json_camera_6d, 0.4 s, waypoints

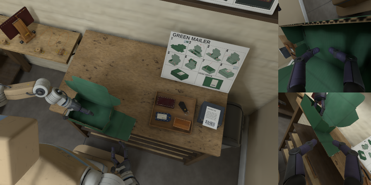R -118 285 1147, -36 -77 52, 67 -60 -43, 43, tips 0 -30 146, 0 30 146. L -285 120 1242, 59 44 68, -73 -8 68, 24, tips 0 19 144, 0 -22 147. Base. Camera 2073, 0 -40 -92
{"right": {"position": [-0.118, 0.285, 1.147], "rotation": [-0.649, -0.196, -0.735, 0.671, -0.603, -0.431], "gripper": 0.043, "thumb": [0.000, -0.030, 0.146], "index": [0.000, 0.030, 0.146]}, "left": {"position": [-0.285, 0.120, 1.242], "rotation": [-0.355, 0.894, -0.272, -0.725, -0.080, 0.684], "gripper": 0.024, "thumb": [0.000, 0.019, 0.144], "index": [0.000, -0.022, 0.147]}, "base": [0.000, 0.000, 0.000]}

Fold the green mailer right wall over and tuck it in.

{"right": {"position": [-0.116, 0.315, 1.207], "rotation": [-0.649, -0.197, -0.735, 0.671, -0.604, -0.430], "gripper": 0.043, "thumb": [0.000, -0.030, 0.146], "index": [0.000, 0.030, 0.146]}, "left": {"position": [-0.286, 0.122, 1.246], "rotation": [-0.355, 0.894, -0.273, -0.727, -0.080, 0.682], "gripper": 0.044, "thumb": [0.000, 0.038, 0.149], "index": [0.000, -0.022, 0.147]}, "base": [0.000, 0.000, 0.000]}
